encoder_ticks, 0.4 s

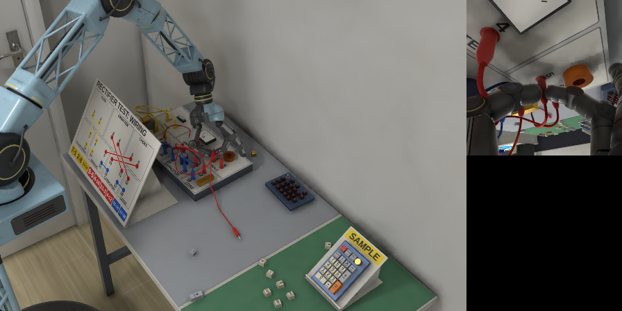R joints -15 56 -9 92 -25 49 64, 725 -18 58, -15 -46 -87, 82 -55 15, 3, tips 0 -15 159, 30 94 176, 0 11 162, -30 95 176. Torso joints 581. Base. Camera -204 -1207 1358, 49 58 -65, 76 -64 1
1876,2687,1947,3098,1768,2605,2781,3,0,-15,159,30,94,176,0,11,162,-30,95,176,581,0,0,2048

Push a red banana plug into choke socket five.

1886,2687,1952,3117,1770,2552,2781,0,0,6,145,30,94,176,0,-21,137,-30,94,176,580,0,0,2048
